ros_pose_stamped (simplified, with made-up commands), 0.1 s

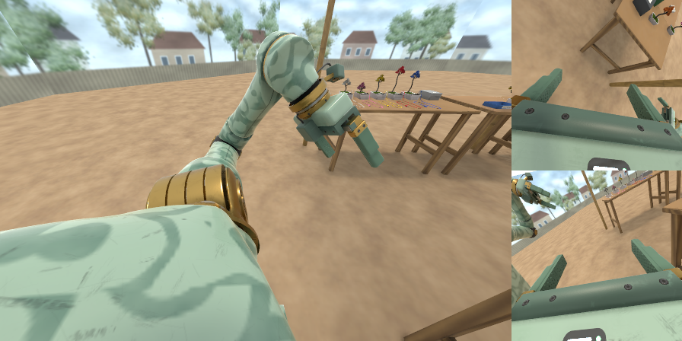R 432 -123 879, 35 93 -7, 91 -36 -21, 110. L 414 344 1007, 63 -26 -73, 8 -92 39, 110. Base. Head 80 36. Camera 180 86 1183, 14 80 -59, 98 -17 0
right_pose: {position: {x: 0.4319, y: -0.1231, z: 0.8788}, orientation: {x: -0.642, y: -0.350, z: -0.517, w: 0.444}}
right_gripper: {position: 0.1100}
left_pose: {position: {x: 0.4136, y: 0.3444, z: 1.0074}, orientation: {x: 0.925, y: 0.103, z: 0.322, w: 0.175}}
left_gripper: {position: 0.1100}
base: {forward: 0.0000, left: 0.0000, turn_left: 0.000}
head: {pan: 1.395, tilt: 0.630}

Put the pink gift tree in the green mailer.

right_pose: {position: {x: 0.4322, y: -0.1230, z: 0.8788}, orientation: {x: -0.642, y: -0.351, z: -0.517, w: 0.444}}
left_pose: {position: {x: 0.4139, y: 0.3446, z: 1.0073}, orientation: {x: 0.925, y: 0.103, z: 0.322, w: 0.175}}
base: {forward: 0.0172, left: 0.0125, turn_left: -0.009}
head: {pan: 1.393, tilt: 0.630}
